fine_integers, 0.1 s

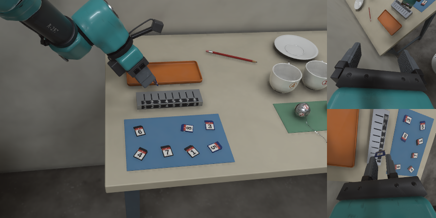R 706 21 102, 49 -24 -84, 0 -96 27, 23. L 574 311 297, 68 -44 -58, -73 -38 -57, 94. Camera 455 -522 606, 35 60 -72, 89 -45 5
70593,2050,10207,27786,959,7322,2314,57401,31144,29708,-21181,16961,-13920,9400

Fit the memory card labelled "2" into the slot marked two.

70761,2730,9686,28761,-2351,7308,1526,57405,31152,29706,-21182,16961,-13921,9400
